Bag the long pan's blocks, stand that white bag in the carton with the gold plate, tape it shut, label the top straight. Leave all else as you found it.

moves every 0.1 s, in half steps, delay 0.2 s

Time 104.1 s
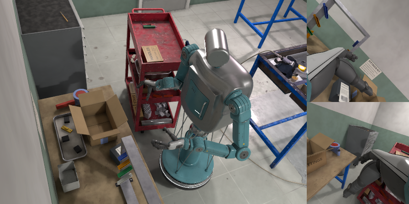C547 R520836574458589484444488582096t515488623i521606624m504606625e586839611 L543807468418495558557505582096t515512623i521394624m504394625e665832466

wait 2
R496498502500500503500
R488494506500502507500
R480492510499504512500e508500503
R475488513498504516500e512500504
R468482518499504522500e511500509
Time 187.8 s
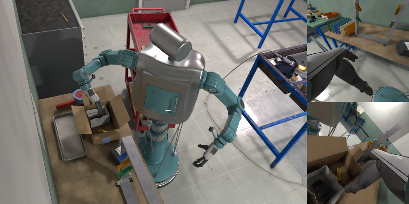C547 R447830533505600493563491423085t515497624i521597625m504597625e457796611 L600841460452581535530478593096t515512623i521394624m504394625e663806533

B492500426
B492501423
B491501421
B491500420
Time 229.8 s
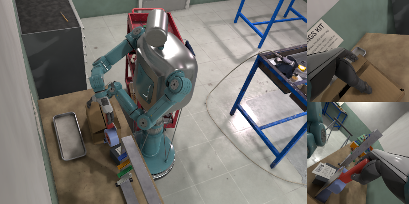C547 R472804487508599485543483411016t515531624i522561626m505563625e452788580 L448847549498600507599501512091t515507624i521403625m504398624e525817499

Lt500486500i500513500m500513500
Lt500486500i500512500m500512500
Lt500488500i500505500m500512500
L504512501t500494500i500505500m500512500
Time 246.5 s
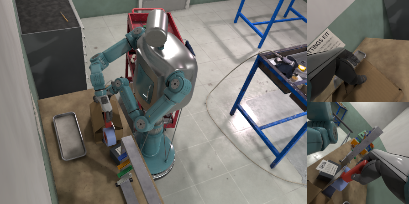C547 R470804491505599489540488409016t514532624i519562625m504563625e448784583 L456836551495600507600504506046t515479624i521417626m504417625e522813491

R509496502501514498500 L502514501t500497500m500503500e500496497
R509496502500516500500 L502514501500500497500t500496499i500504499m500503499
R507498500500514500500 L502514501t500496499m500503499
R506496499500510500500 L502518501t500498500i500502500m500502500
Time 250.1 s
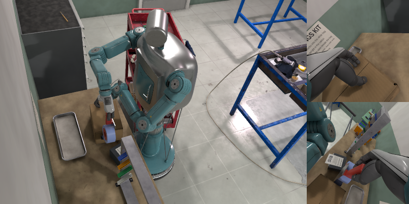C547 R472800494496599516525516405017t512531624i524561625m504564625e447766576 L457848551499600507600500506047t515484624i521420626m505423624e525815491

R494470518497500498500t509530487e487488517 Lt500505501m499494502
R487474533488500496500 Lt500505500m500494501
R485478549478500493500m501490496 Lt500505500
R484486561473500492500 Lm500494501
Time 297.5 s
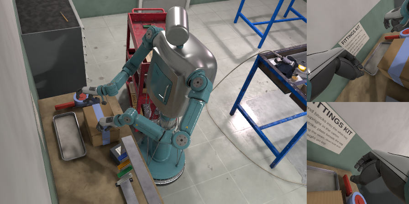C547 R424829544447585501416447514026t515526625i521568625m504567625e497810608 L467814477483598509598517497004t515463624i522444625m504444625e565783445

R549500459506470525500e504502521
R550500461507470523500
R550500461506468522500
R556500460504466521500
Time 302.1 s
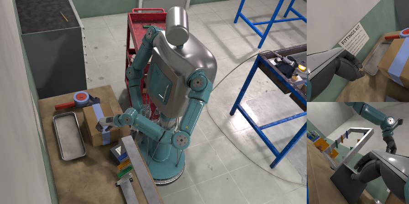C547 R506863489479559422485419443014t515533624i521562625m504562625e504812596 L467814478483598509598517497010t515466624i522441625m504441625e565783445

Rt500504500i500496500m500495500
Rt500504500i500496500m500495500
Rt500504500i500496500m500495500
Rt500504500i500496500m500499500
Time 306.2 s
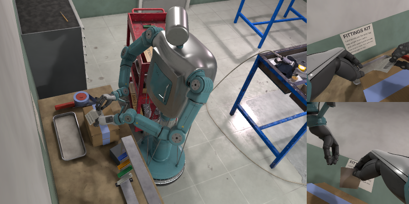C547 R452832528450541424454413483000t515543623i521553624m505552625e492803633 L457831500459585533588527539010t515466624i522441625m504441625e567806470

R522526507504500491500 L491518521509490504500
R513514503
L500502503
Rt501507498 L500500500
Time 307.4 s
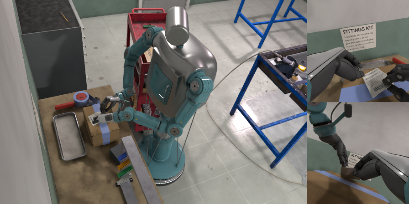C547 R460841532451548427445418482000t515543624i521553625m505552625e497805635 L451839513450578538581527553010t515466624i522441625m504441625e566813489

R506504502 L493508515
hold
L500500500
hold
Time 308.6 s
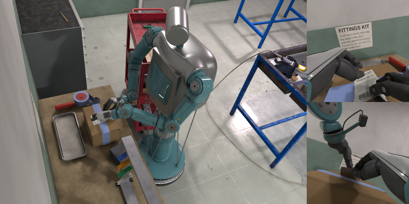C547 R463843532444545431443418493000t515543624i521553625m505552625e504809631 L449842519450578538581527553010t515466624i522441625m504441625e563813495

hold
hold
L499506504
L497514508
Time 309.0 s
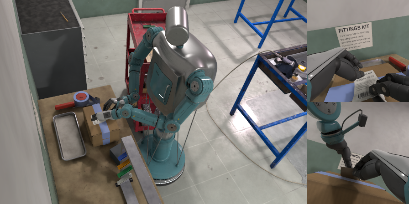C547 R463843532442544431441419498000t515543624i521553625m505552625e505810630 L449842519450578538581527553010t515466624i522441625m504441625e563813495

L496522509e495500504
L497524508e494498498
L498522503e495498496
L499516502e498498496
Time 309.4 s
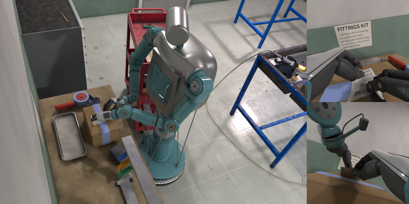C547 R463843532442544431441419498000t515543624i521553625m505552625e505810630 L448845521450578538581526553010t515466624i522441625m504441625e563813496

L500510500e500498497
L500508500500500500500e501500498
L500506500
Lt498502501
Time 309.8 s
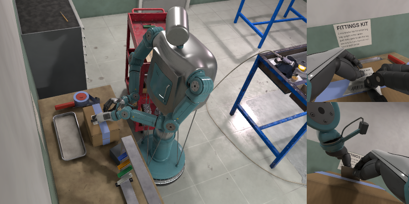C547 R463843532442544432441419498000t515543624i521554625m505552625e505810630 L448847521449577538581527553008t516464624i522441625m504441625e562812496

Rt501505498i499496498m500498499
Rt500502500i500499500m500499500 Lt498503501
Rt500499500i500501500m500501500
Ri500501500m500502500 Lt497504500
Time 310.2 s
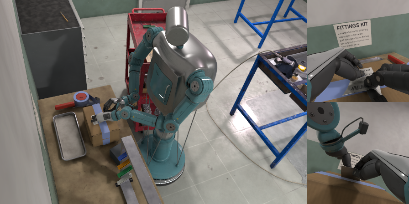C547 R463843532442544431441419498000t515543624i521554625m505552625e505811630 L448847521449577538581527553008t516464624i522441625m504441625e562813495

R500500500t500498500i500502500m500502500
Rt500497500i500503500m500503500
Rt500492500i500506500m500507500 Lt497504501
Rt500489500i500507500m500508500 Lt497504501
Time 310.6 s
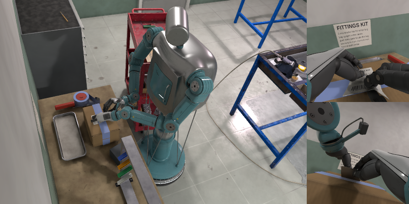C547 R463843532442544431441419498000t515541624i521556625m505554625e505811630 L448847521449577538581527553008t516464624i522441625m504441625e562813495

Rt501489500i500504500
Rt501491500 Lt497505501
Rt502494500
Ri500501500m499501500
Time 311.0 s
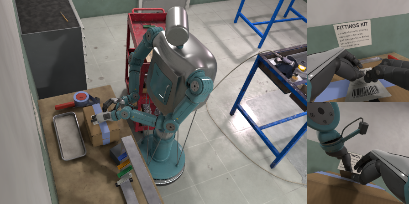C547 R463843532442544432441419498017t514530624i521562625m505562625e505811630 L448847521449577538581527553009t516465624i522441625m504441625e562813495

Rt503499501i500501501 Lt496505502
Rt503501501
hold
Rt503502501 Lt497506501
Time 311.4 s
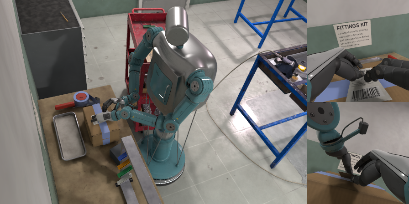C547 R463843532442544431441419498021t514527624i521563625m504563625e505811630 L448847521449577538581527553009t515465624i522441625m504441625e562813495

R502500501t503502500
R508498509
R519496517t503501500
R531496529t503502500 Lt496505500
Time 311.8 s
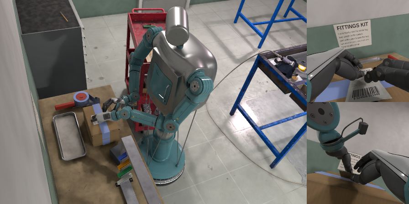C547 R464843532442544431441419498019t515529625i521563626m504563625e505810630 L448847521449577538581527553009t515465625i522441625m504441625e562813495

R532492537t501502500
R510486553t498501500 Lt495503500
R486478567
R464472576
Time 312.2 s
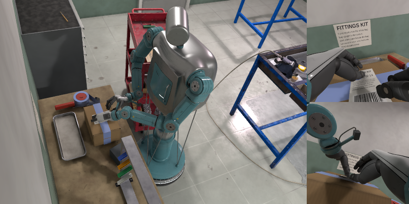C547 R469841539442544431441419498017t517531625i521563626m504563625e507809635 L448847521449577538581527553011t516467625i522441625m504441625e562813495

R454470576e468446561 Lt494502500
R462476559e473454545
R475486536
R487494517 Lt495501500
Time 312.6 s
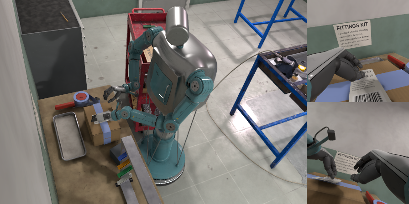C547 R462835555442544431441419498017t515531625i521563626m504563625e503800649 L448847522449577538581527553011t516467625i522441625m504441625e562812495

hold
Lt494501500
hold
L501506496t494501500
L502496497t494500500
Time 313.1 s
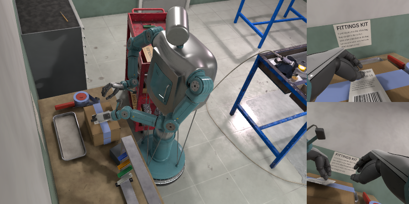C547 R460834558442544431441419498017t515531625i521563626m504563625e501796653 L448847522449577539581527553011t516467624i522441625m504441625e562812496

L510486500
L530484513
L550490523t503499500
L556500525t505499500
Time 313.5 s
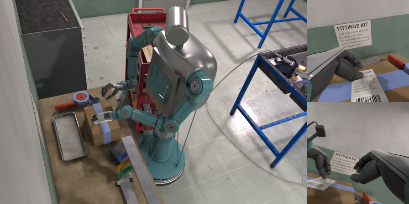C547 R460834558442544431441419498017t515531625i521563626m504563625e501796653 L449845522450578538581527553011t510467624i522441625m504441625e563813495

L547506521e544514508
L527514513e526508505
L511520506e511502506
L502514501e502500504
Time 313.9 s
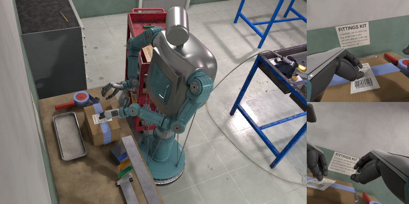C547 R460834558442544431441419498017t515531625i521563626m504563625e501796653 L460845527450578538581527553010t514466625i522441625m504441625e573816497

Le499500502
L498504499
L500500500
L512490504
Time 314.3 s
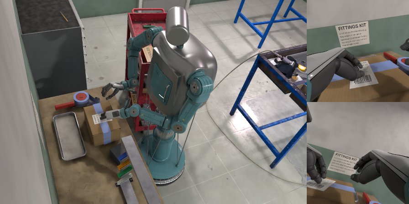C547 R460834558442544431441419498017t515531625i521563626m504563625e501796653 L461847527449577538581527553008t516464624i522441625m504441625e574816498

L524482508t499502500
L526494509t500501500
L520514507
L509516504
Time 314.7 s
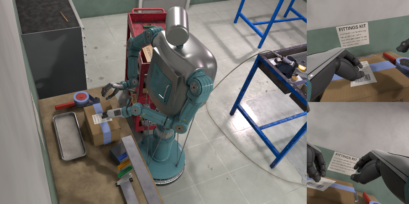C547 R460834558442544431441419498017t515531625i521563626m504563625e501796653 L464845528450578538581527553010t515466624i522441625m504441625e576817498

L502512501
hold
L500506500t499500500
hold
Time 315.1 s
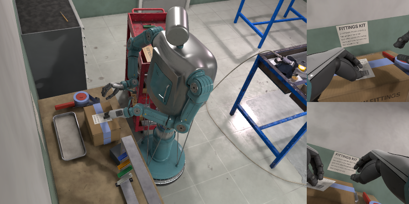C547 R460834558442544431441419498017t515531625i521563626m504563625e501796653 L466847529449577538581527553009t516465624i522441625m504441625e579817499

hold
R498492506t500495500i500505500m500505501 L500492500t499507500i499494500m500494500
R496484512t500489500i500510500m500511501 L501476496t498515500i499488500m500486500
R492476517t500487500i500513500m500513500 L507456475t499519500i500484500m500483500e503498467
R491470521 L515450451t500512500i500488500e510496445
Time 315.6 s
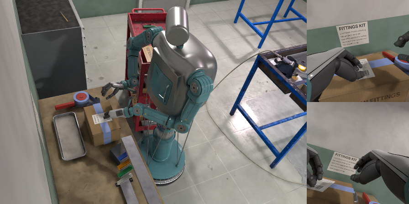C547 R459833559442544431441419498023t515528625i521566626m504566625e501796653 L466846529450578538581527553016t515469624i521438625m504437625e579817499

R490466523 L522454429i500493500m500495500e519490429
R489466524 L527462415e527486422
R491472521 L528468411e531482420
R495480514 L528472418e529478426
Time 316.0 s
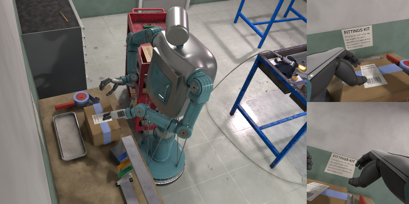C547 R457826564442544431441419498045t515517625i521577626m504577625e499790658 L470836517449578538581527553045t515483624i521424625m504423625e581816489

R497490508 L519478439e521480446
L512486461e514486465
R500500500 L505494481e508494483
Le501498496
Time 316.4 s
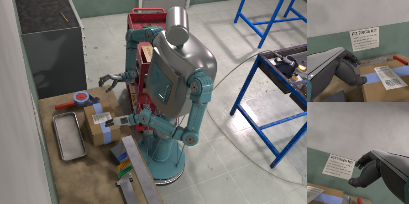C547 R456823566442544431441419498045t515517625i521577626m504577625e497785661 L475831502450578538581527553045t515484624i521423625m504423625e587812474

hold
hold
hold
hold
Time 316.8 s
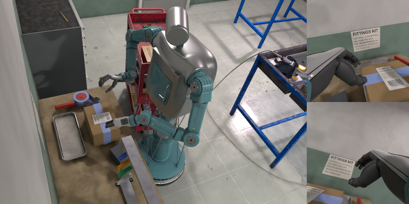C547 R456823566442544431441419498045t515517625i521577626m504577625e497785661 L475830500449578538581527553045t515484624i521423625m504423625e588811472

hold
hold
hold
hold
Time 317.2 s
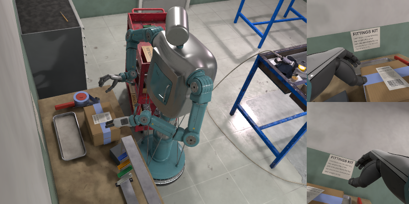C547 R456823566442544431441419498045t515517625i521577626m504577625e497785661 L475830500450578538581527553045t515484624i521423625m504423625e588811472

hold
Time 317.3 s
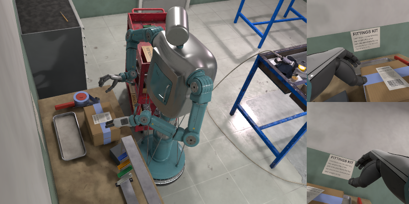C547 R456823566442544431441419498045t515517625i521577626m504577625e497785661 L475830500450578538581527553045t515484624i521423625m504423625e588811472

hold
hold
hold
hold
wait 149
done
